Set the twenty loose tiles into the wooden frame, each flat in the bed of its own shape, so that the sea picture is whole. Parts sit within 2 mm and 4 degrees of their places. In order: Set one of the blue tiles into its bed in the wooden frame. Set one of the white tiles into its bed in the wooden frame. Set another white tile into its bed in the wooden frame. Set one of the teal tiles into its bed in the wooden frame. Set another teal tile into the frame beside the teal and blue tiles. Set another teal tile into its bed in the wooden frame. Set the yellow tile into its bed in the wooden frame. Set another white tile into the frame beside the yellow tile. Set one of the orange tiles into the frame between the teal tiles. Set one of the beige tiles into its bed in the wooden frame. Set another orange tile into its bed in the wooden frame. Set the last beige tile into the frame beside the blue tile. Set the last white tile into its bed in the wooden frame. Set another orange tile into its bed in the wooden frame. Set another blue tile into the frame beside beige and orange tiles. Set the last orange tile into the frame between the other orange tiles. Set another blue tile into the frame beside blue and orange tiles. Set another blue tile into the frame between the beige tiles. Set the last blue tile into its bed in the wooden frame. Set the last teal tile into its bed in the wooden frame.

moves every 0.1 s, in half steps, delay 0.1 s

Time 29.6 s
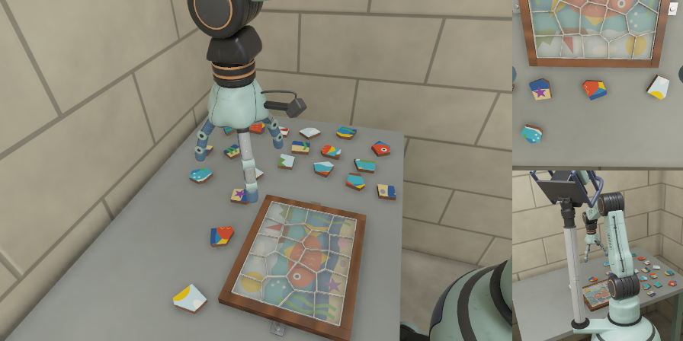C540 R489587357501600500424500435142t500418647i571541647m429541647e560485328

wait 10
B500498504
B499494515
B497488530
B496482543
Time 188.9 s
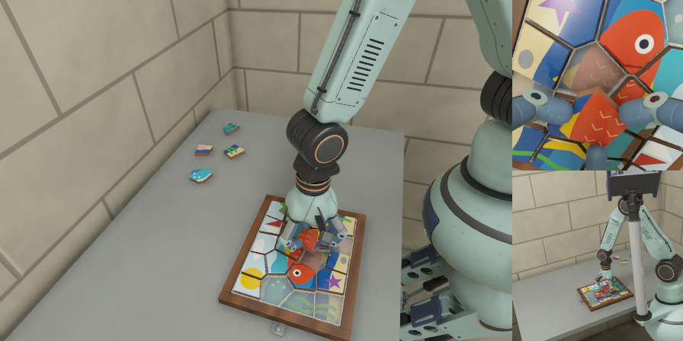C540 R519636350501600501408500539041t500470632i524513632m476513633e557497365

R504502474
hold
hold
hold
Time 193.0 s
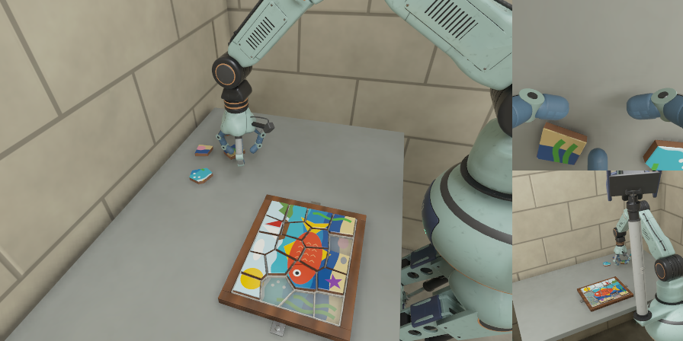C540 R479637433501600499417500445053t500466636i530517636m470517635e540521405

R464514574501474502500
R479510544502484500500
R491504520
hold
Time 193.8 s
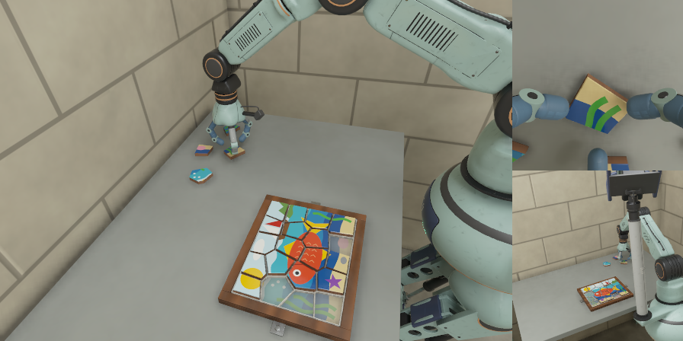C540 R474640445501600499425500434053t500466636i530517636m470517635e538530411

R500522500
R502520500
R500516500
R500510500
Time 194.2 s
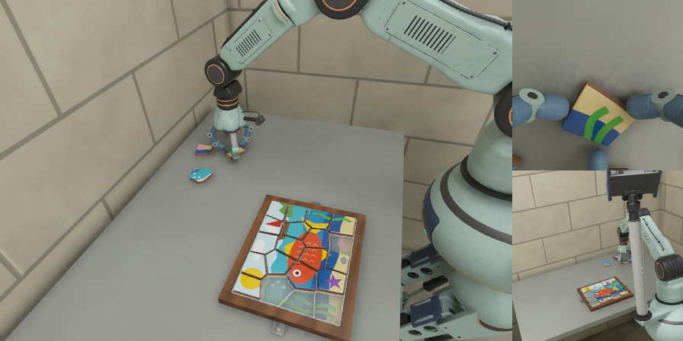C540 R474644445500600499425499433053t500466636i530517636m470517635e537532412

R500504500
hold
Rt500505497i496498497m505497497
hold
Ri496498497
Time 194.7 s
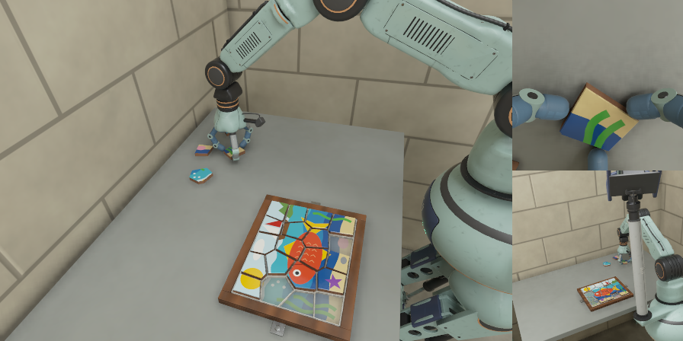C540 R474645445500600499425499433049t500468634i528516634m472516634e537532412

Ri497498499m504498499
Rt500498502i499500500m502499499
Rt500500501i496498499m505497498
Rt500501500i495498498m506497497
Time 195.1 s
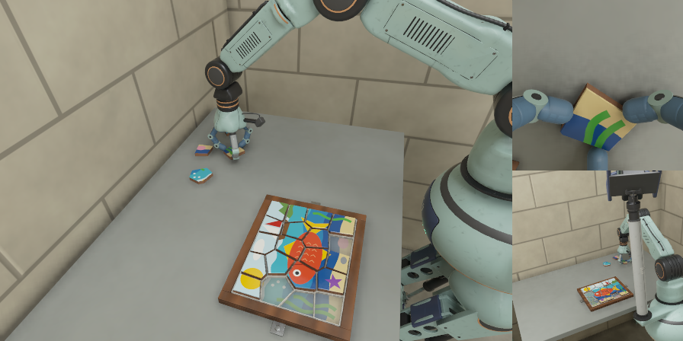C540 R474645445500600499425499434046t500469634i527515633m474515633e537532412

Rt500504497i493497496m508496496
Rt500504497i492497496m509496496
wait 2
R500488500
R501474496t500503499
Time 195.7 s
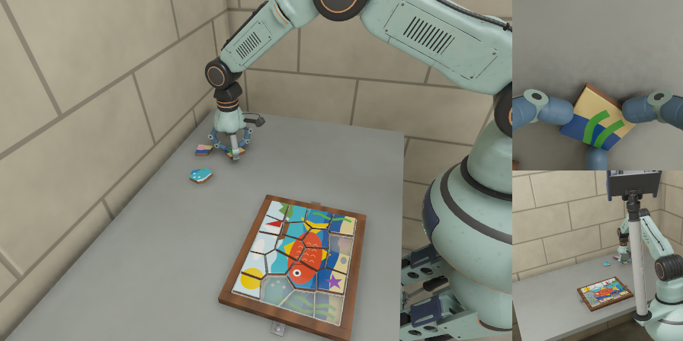C540 R474644445500600499425499433044t500470633i527514633m474514633e537531412

R506464483500498500500
R515460462500494500500
R527466428500490498500
R541476399500486498500
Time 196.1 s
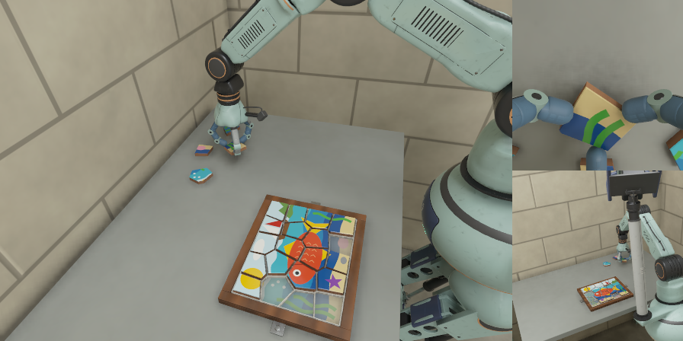C540 R477636436500600499428500430044t500470633i527514633m474514633e540522406

R546490385500484500500
R547496382500482500500
R544500383498482500500
R544500383498484500500
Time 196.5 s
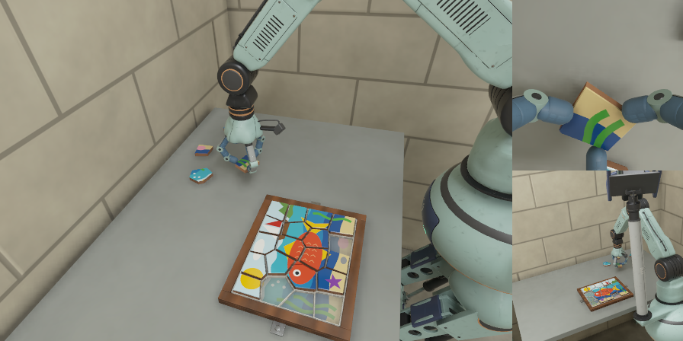C540 R487635410500600500438500422044t500470633i527514633m474514633e545510394

R546500385500484498500
R546498384500482498500i491498496m510497496
R546498384498484500500
R547500382498484500500
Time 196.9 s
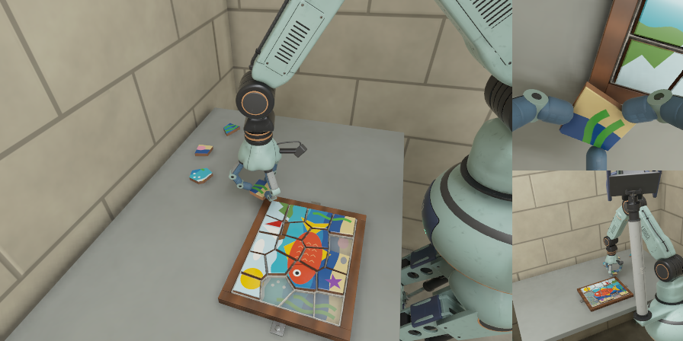C540 R497635385500600501448500415044t500470633i527514633m474514633e550503382

R546500384499482498500
R544500385498484500500t500502499m510497495
R544500385498484500500
R544500383498484500500
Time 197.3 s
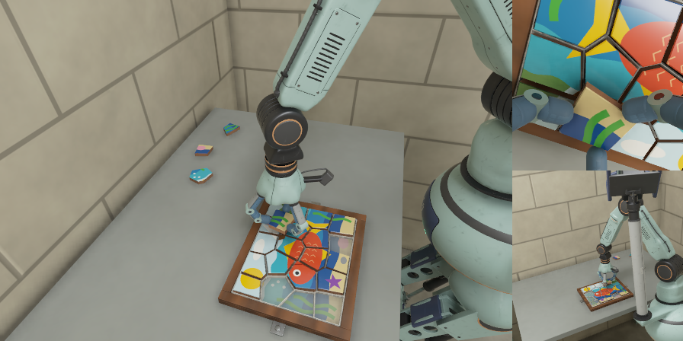C540 R508635359500600501459501409044t500470633i527514633m474514633e553499370

R544502383498484500500
R546506384498484500500
R547506382499482498500
R543506387499484498500
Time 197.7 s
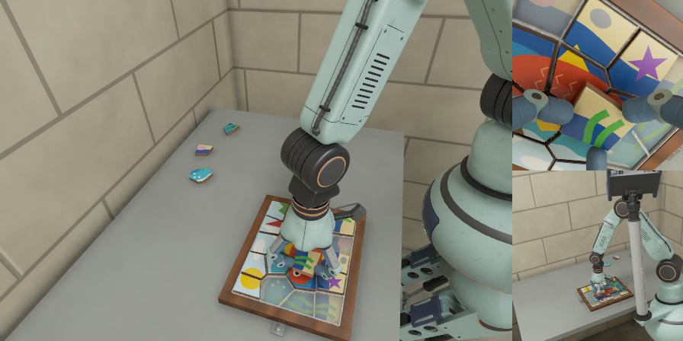C540 R516636337500600501470501405044t500470633i527514633m474514633e555498360

R532506415498488500500t500502500
R518504449498492500500
R507502477
R501500494
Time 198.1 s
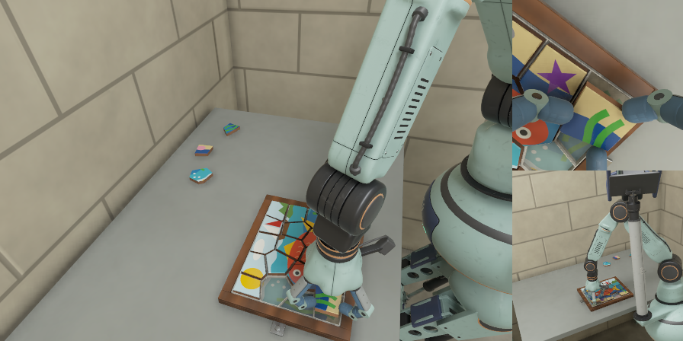C540 R523637321500600501478501403044t500470633i527514633m474514633e557500350

hold
hold
R500504500m511497495
R500510500502502499500
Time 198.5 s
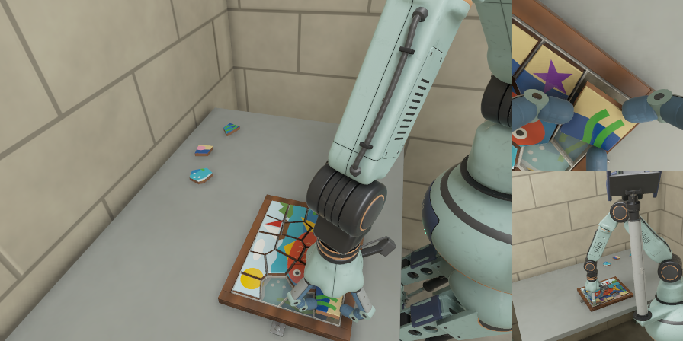C540 R523637321500600500478500403044t500470633i527514633m474514633e557500350

R500514500
R500514500502502500500
R500512500i490498495
R500508500
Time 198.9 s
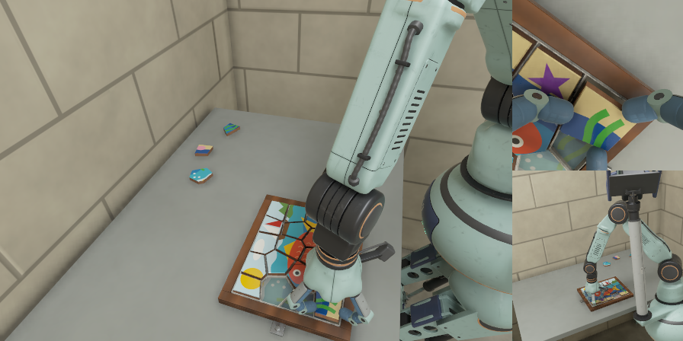C540 R523640321501600502476502403044t500470633i527514633m474514633e555502348

R500506500
R500504500t500501500i493499497m508498497
R500502500i497500499m503499499
Rt500499500i501501500m499501500
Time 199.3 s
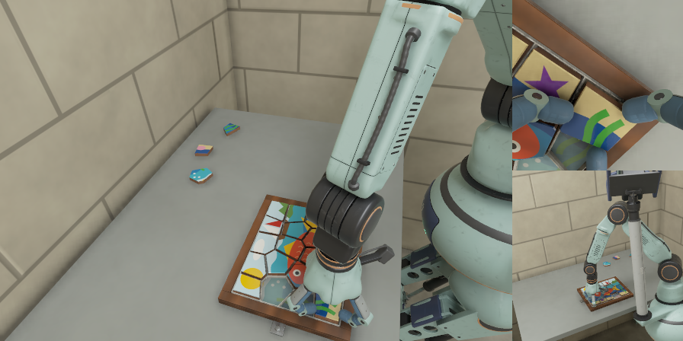C540 R523641321501600502476502403044t500470633i527514633m474514633e555502348

Rt500496500i503502502m497502500
hold
Rt500497500i501500500
hold
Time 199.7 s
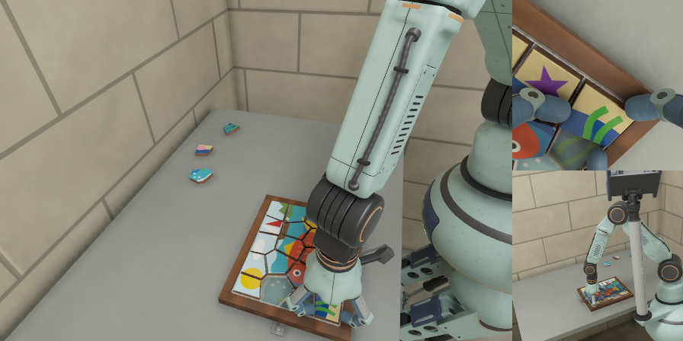C540 R523641321501600502476502403050t500466633i529515633m472516633e555502348

Ri500499499
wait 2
R500494500
R497486503t500498502i501501502m499501502
R492480517
R481478535t500499502i500502502
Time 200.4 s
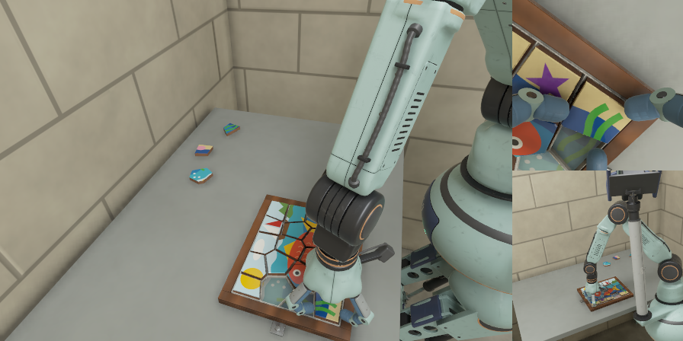C540 R522639321501600502476502403051t500466634i530515634m471516633e555502349

R462482567
R444488596t500501500
R439494609500502500500
R439498611
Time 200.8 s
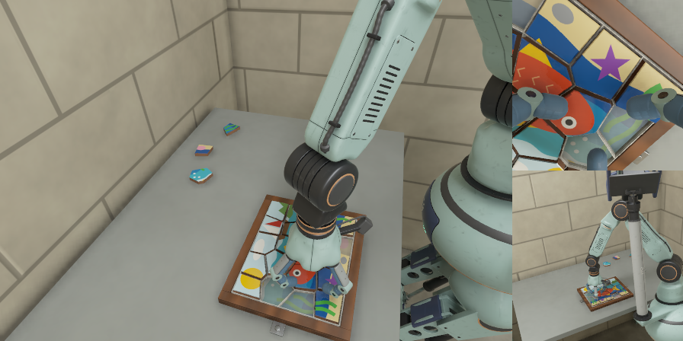C540 R513635338501600501476501403053t500465635i530517635m470517635e554500361

R439500611500502502500
R439500611
R439500611500502500500
R439502611
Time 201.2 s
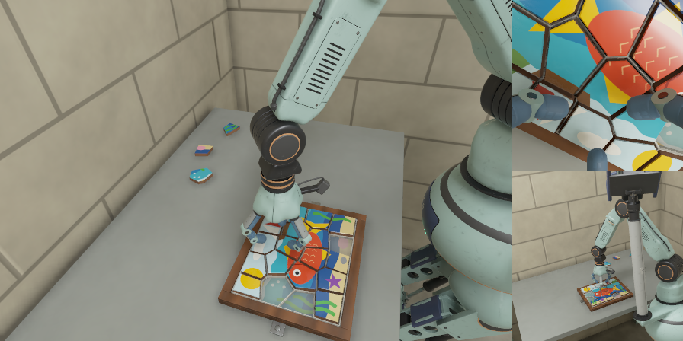C540 R500635362501600500475500403053t500466635i530517635m470517635e549503373

R439502609
R439500609501502502500
R439500609
R439500609
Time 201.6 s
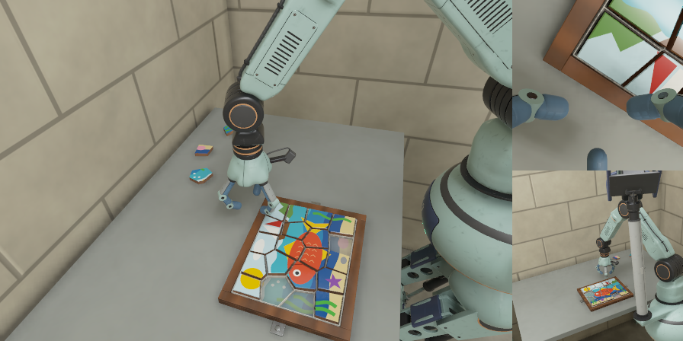C540 R486635386501600499473499404053t500466635i530517635m470517635e543509384

R440500607500502500500
R440500607
R440502607500502502500
R439504609
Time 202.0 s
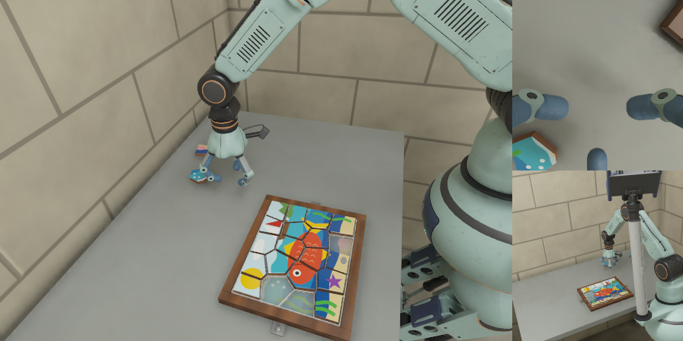C540 R473635409501600498473498404053t500466635i530517635m470517635e537520396

R439508611
R439510609501502502500
R442514605
R443514600500502502500
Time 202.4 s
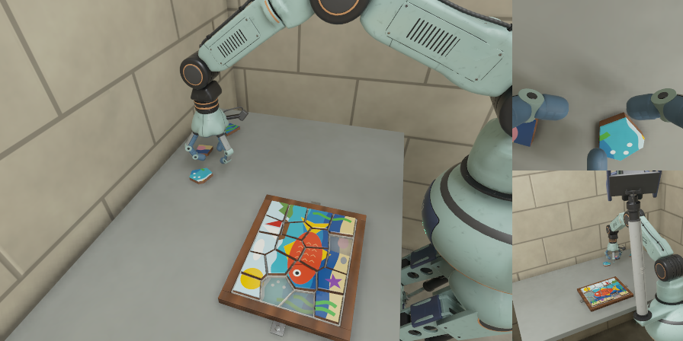C540 R460637433500600498471498404053t500466635i530517635m470517635e531539407

R455512576
R470510550
R484504525
hold
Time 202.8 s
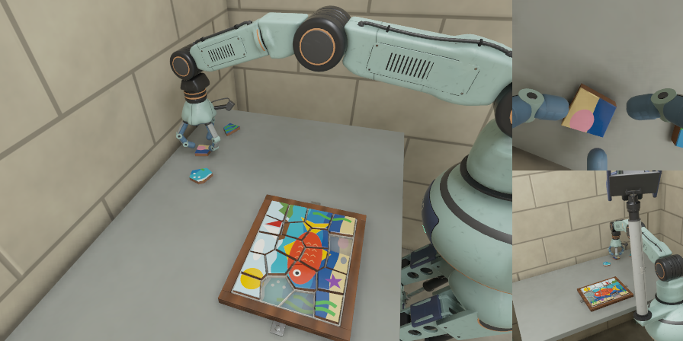C540 R452639448500600497471497404053t500466635i530517635m470517635e529560414

hold
hold
R498510500500498500500
R496518499500494500500
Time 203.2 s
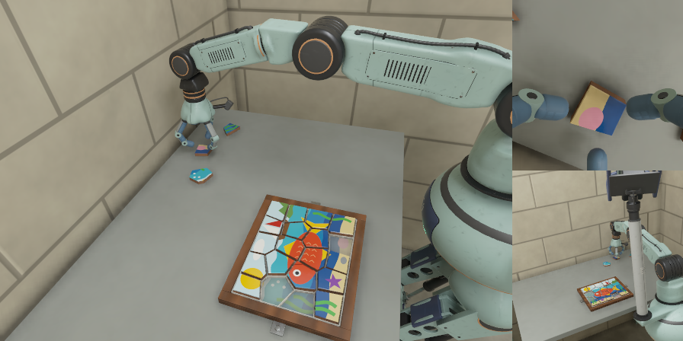C540 R451640448500600497471497404053t500466635i530517635m470517635e528561414

R497522497500494500500
R499520498500496500500
R500516500500496500500
R498510500
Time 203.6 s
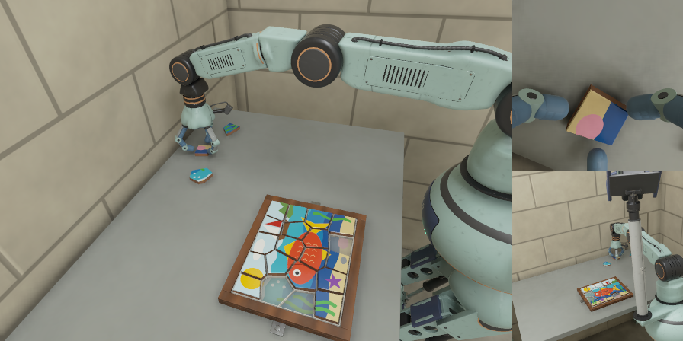C540 R451644448500600497475497403053t500466635i530517635m470517635e528565414

hold
R500502500
Rt500505497i496498497m505498498
hold
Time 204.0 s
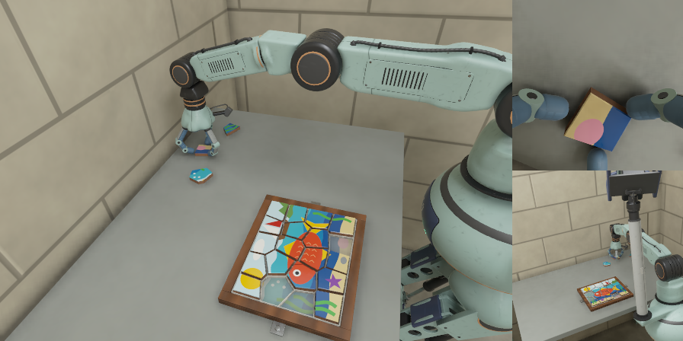C540 R451645448500600497475497403053t500466635i530517635m470517635e528566414

hold
Ri497498499m503498499
Rt500501500i499500499m501499499
hold
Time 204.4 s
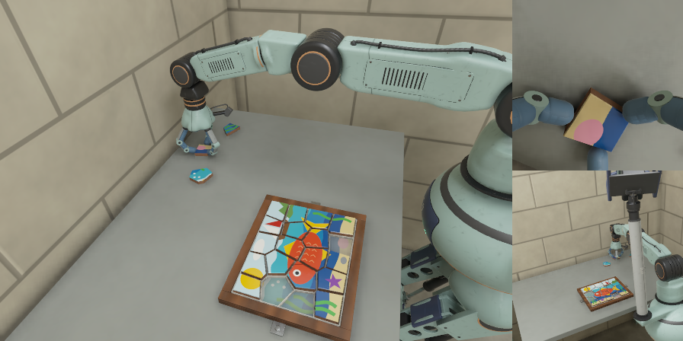C540 R451645448500600497475497403044t500471632i526515633m474514633e528566414

Rt500497501i498499499m502499499
Rt500499500i495497498m505498498
Rt500501500i494497498m506497498
Rt500503499i493497497m507497497
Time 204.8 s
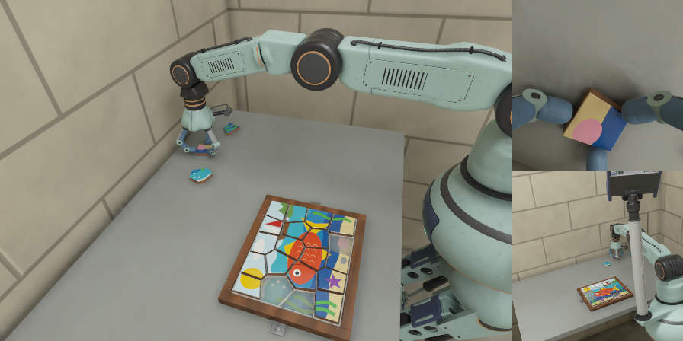C540 R451645448500600497475497403043t500470633i526514632m474513633e528566414

Rt500503499i493497497m508497497
Ri492497497m508497496
hold
hold
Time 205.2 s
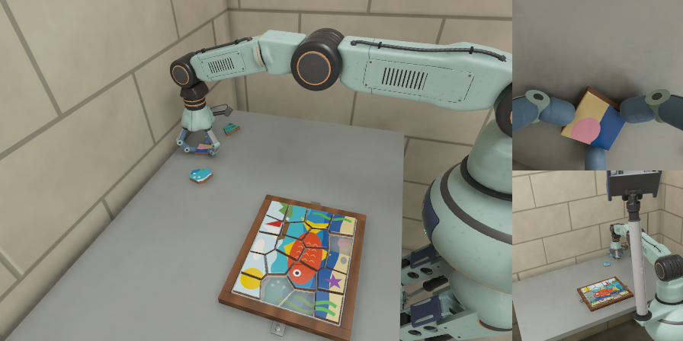C540 R451645448500600497475497403042t500471632i526513632m475512633e528566414

R500486500
R500472498500502500500
R511462488500508500500
R525462473500514500500m509499497
